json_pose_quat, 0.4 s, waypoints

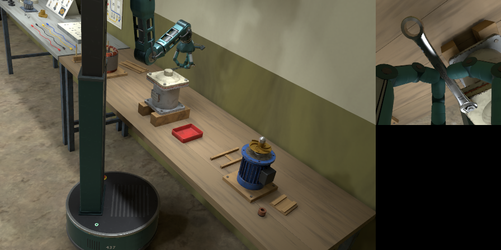R 331 258 227, 0 -3 -100, -51 -86 3, 7, tips 0 -7 136, 18 10 137, -7 4 137. Base. Camera 42 -1619 986, 16 85 -51, 98 -11 13
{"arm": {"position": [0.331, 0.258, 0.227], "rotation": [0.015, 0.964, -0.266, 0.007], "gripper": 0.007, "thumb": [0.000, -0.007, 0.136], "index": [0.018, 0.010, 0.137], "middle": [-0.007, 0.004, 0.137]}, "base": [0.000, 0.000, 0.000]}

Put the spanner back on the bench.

{"arm": {"position": [0.338, 0.249, 0.227], "rotation": [0.015, 0.952, -0.307, 0.005], "gripper": 0.000, "thumb": [0.000, -0.005, 0.135], "index": [0.013, 0.008, 0.133], "middle": [-0.001, 0.001, 0.133]}}
